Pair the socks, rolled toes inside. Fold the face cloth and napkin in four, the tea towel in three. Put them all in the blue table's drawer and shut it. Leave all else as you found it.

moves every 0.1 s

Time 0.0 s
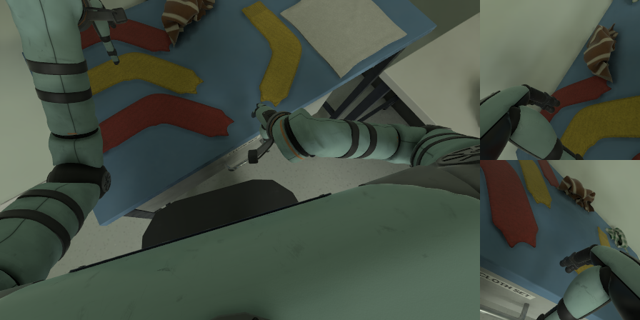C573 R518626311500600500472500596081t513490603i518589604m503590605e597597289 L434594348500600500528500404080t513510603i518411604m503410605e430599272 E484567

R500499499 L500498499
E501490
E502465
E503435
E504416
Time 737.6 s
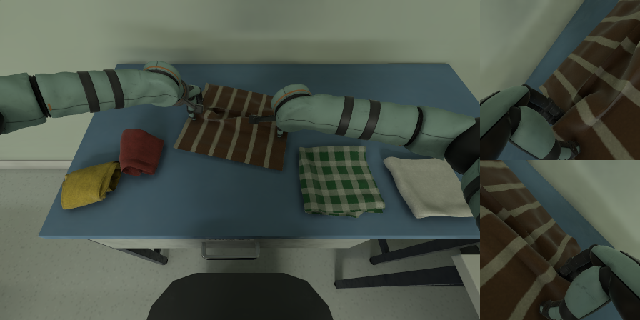C559 R529618351500600500525500597022t512518604i518551606m504555605e591564296 L468618366500600500475500403021t512482604i518450605m504446605e407550299 E500548

Rt500506500i500494500m500496500 Li500505500m500504500
Rt500506500i500493500m500496500 Lt500495500i500506500m500505500
Rt500506500i500493499m500496500 Lt500495500i500506500m500505500
Rt500506500i500493498m500495500 Lt500495500i500506499m500505500
Rt500507500i500494498m500495500 Lt500494500i500506498m500505500
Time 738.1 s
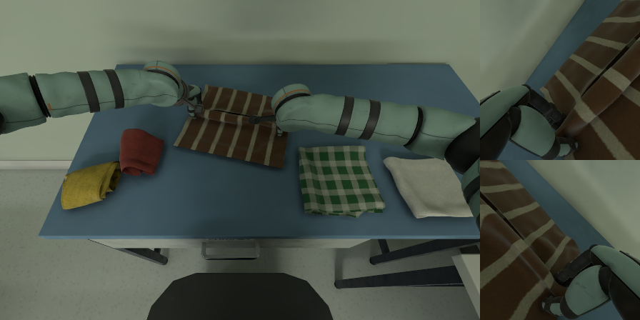C559 R529618351500600500525500597010t512523605i518542606m504549605e591564297 L468618366500600500475500403010t512477605i518457606m504452605e407550299 E500548

Rt501508499m500495500 Lt500494500m500505500
Rt501504499m500495500 Lt500493500m500505500
Rm500495500 Lt500498500m500505500
Ri499497499m500494499 Lm500505500
Rm500494499 Lt501489497i499503499m500502498
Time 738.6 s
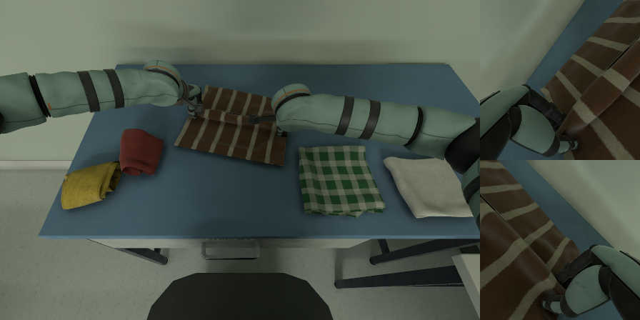C559 R529618351500600500525500597005t512524605i518541605m504543606e591564297 L468618366500600500475500403005t512477605i518459605m504459606e407550299 E500548

Rt501511498i499497499m500498499 Lt502477493i498510496m500505497
Rt502523493i498490495m500495496 Lt504468486i497516491m500508494
Rt504533486i497483491m500491494 Lt504468485i497518490m501509494
Rt504534485i498481490
R500501499 Lm503509495
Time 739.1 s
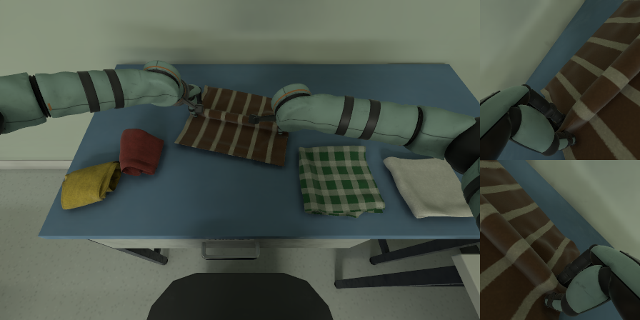C559 R529618351500600500525500597000t511527605i517540605m507540604e591564297 L468618366500600500475501403000t512472604i518460605m502460604e407550299 E500548

hold
Rm498491495 Lt504469485i497519490
hold
Rt505532485i497481490m499490495
Ri497481489m502490495 Lt504468485
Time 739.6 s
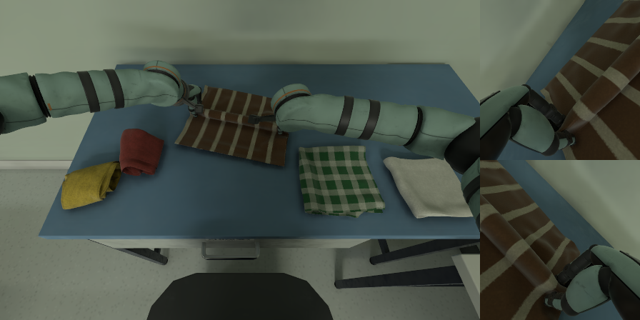C559 R529618351500600500525500597000t511528605i518540605m502540604e591564297 L468618366500600501475501403000t512472605i518460605m502460605e407550299 E500548

Rt505533485
hold
Li497519489m503510495
hold
hold
hold
Li497520489
R500502499
hold
hold
hold
L499502499
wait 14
R500500499 L499500499
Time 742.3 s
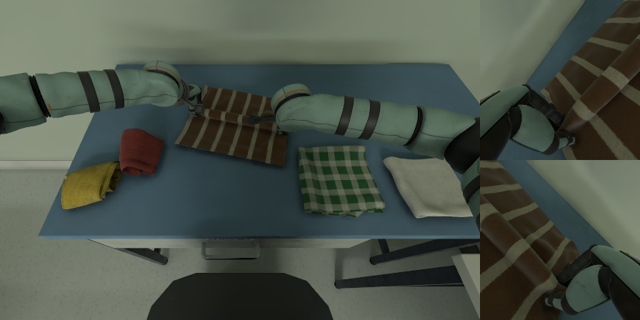C559 R529618351500600500525500597000t511528605i518540605m505540605e591564297 L468618366500600501475501403000t513471605i518459605m502460605e407550299 E500548

R500498499 L499498499
R500494499501500500500m499489494 L500494499501500500500
R500490499 L500490499
R500488498e500492502 L499488498501500500500
R500487498501500500500 L500487498
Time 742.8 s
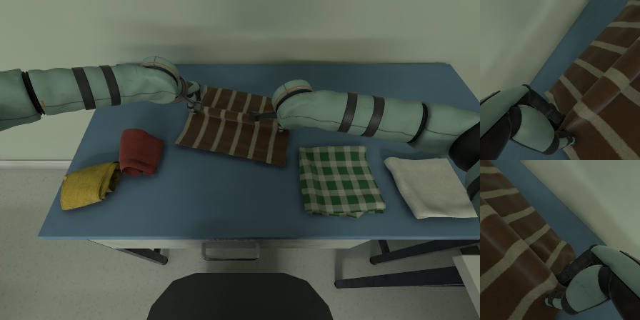C559 R529615350500600501525499597000t511528605i518540605m504541605e592562296 L468615366500600502475502403000t513471605i518459605m502460605e406548298 E500548

R500487499 L500487498501500500500
R500488499501500499500 L500488499
R500488499 L500488499501500500500
R500489499501500500500 L500489499
R500491499 L500491499
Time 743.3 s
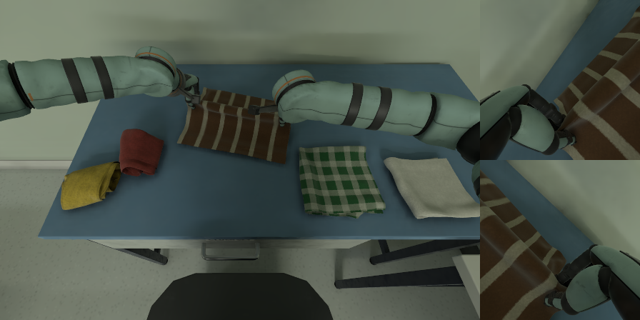C559 R529609350501600503525497597000t511528605i518540605m504541605e592558297 L468609366500600503475503403000t513471605i518459605m502460605e405545298 E500548

R501494499 L500493499
R501496499
L500498499501500500500
hold
hold
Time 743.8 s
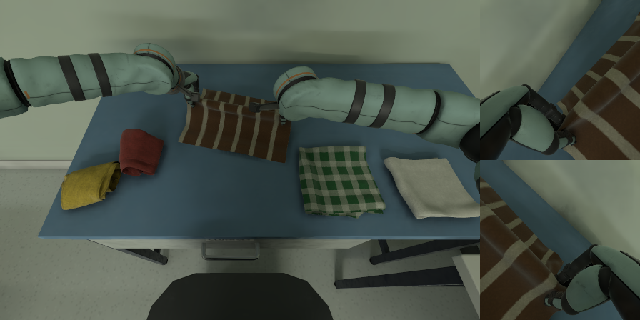C559 R529607350501600503525497597000t511528605i518540605m504541605e593558297 L468607366501600504475504403000t513471605i518459605m502460605e405545297 E500548

R500496498501500500500 L500495499
R500491498502500499500 L500491499501500499500
R500486498502500499500 L500487498502500499500
R500483498503500499500 L500483498503500499500
R499481498504500499500 L500481498504500499500e498490499
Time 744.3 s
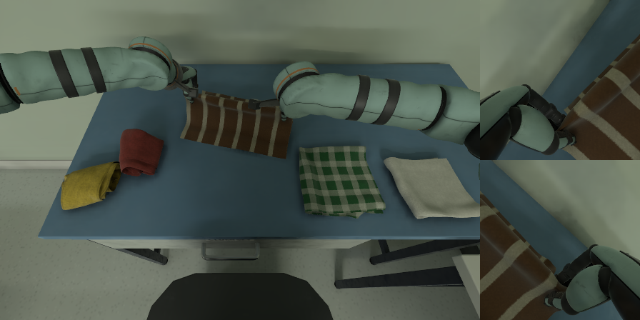C559 R529602350502600507525493597000t511528605i518540605m504541605e593555297 L468602366502600507475507403000t513471605i518459605m502460605e403543297 E500548

R500480498504500499500 L500480498504500499500
R500479498504500499500 L499480499504500499500
R500479499504500499500 L500480498504500499500
R500480498504500499500 L500479498504500499500
R500480498504500499500 L500479498504500499500
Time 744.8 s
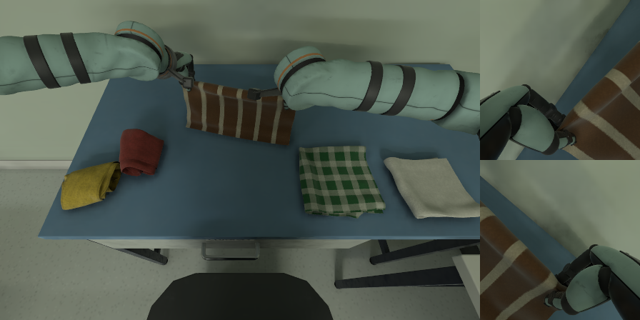C559 R529592350504599515525485596000t511528605i518540605m504541605e593550298 L468592366504599515476515404000t513471605i518459605m502460605e400537295 E500548

R499480499504500499500 L499480497505499499500
R499479499505499499500 L498480496505499499500
R499479499505498498500 L498480495505498499500
R499481499505497498500 L497481493505497499500
R498482500505496499500 L496481492505496499500
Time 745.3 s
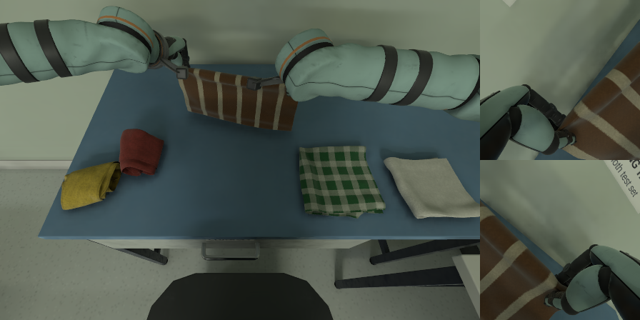C559 R529581350506597524521476595000t511528605i518540605m504541606e594546298 L467581364505597524479525405000t513471605i518459605m502460605e397534292 E500548

R497482501505495499500 L495482491505495499500
R497483502506494499500 L495483489505494499500
R497484503506493499500 L495484488505493499500
R497487504505492499500 L495487486505492500500
R496490505505491500500 L494490486505491500500
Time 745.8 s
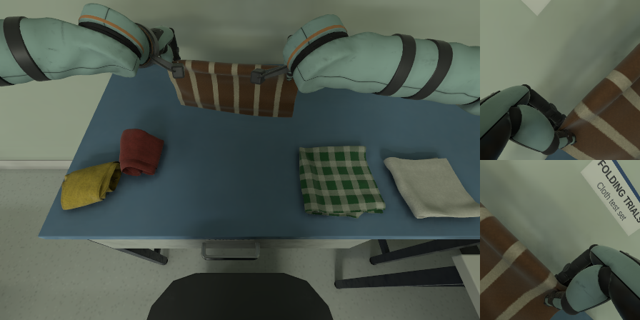C559 R527573353504594533511467594000t511528605i518540605m504541606e596544297 L464574360504594533490533406000t513471605i518459605m502460605e393531289 E500548

R497493504504492500500 L496493488503492500500
R498495503502494500500 L497496492502494500500
L499498496t504467484
hold
Lm502509495
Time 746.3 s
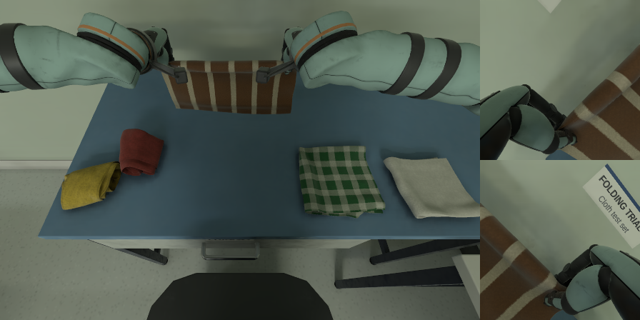C559 R525571355501593537501463593000t511528605i518540605m504541606e597544297 L462571356501592538500538408000t513472605i518460605m502461605e393531289 E500548

hold
Lm502510494
Li497520489
hold
hold
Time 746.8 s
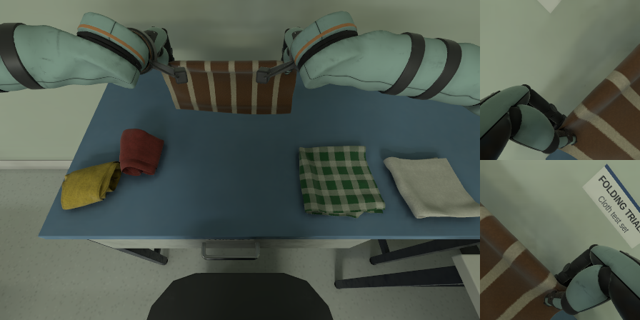C559 R525571355501593537501463593000t511528605i518540605m504541606e597544297 L462571356500593538500538407000t513471605i518460605m503460605e393531289 E500548

hold
hold
hold
hold
hold
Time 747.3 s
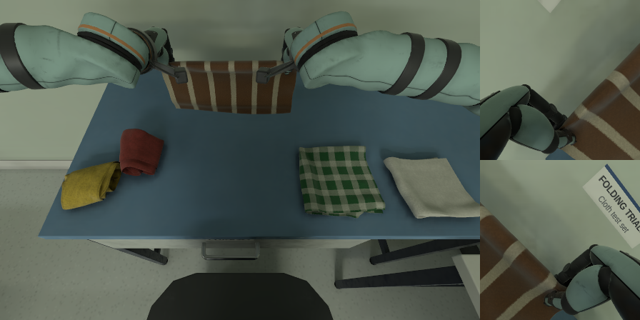C559 R525571355501593537501463593000t511528605i518540605m504541606e597544297 L462571356500593538500538407000t512471605i518460605m503460606e393531289 E500548

hold
hold
hold
hold
hold
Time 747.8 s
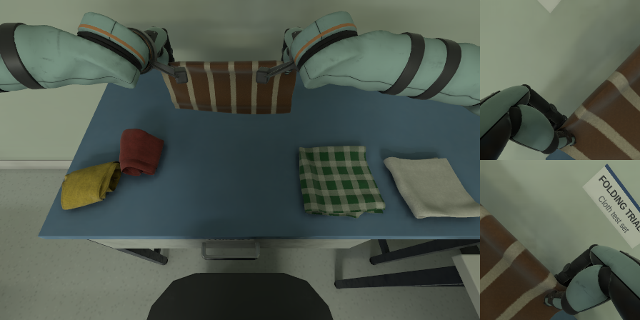C559 R525571355501593537501463593000t511528605i518540605m504541606e597544297 L463571356500593538500538407000t511471605i518461605m503460606e393531289 E500548

hold
hold
hold
Lm502512493
hold
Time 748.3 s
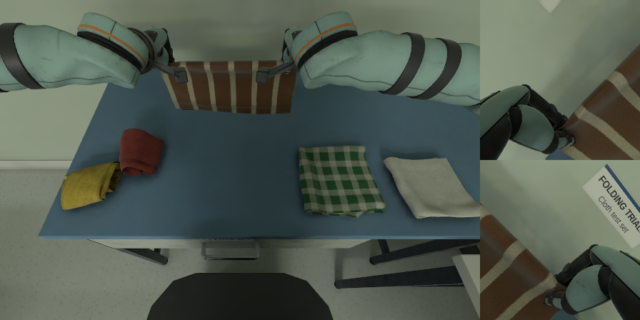C559 R525571355501593537501463593000t511528605i518540605m504541606e597544297 L462571356500593538500538407000t511471605i518461605m503460606e393531289 E500548

hold
hold
Lt505467484
hold
hold
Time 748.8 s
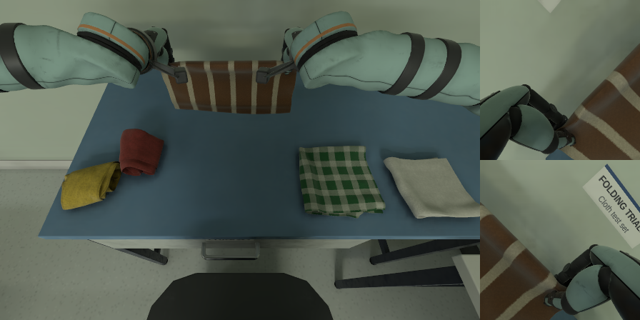C559 R525571355501593537501463593000t511528605i518540605m504541606e597544297 L462571356500593538500538407000t511471605i518461605m503460606e393531289 E500548

hold
hold
hold
hold
hold
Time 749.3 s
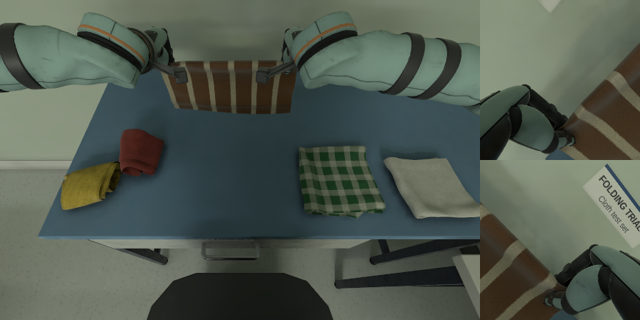C559 R525571355501593537501463593000t511528605i518540605m504541606e597544296 L463571356500593538500538407000t511471605i518461605m503460606e393531289 E500548

hold
hold
hold
hold
hold
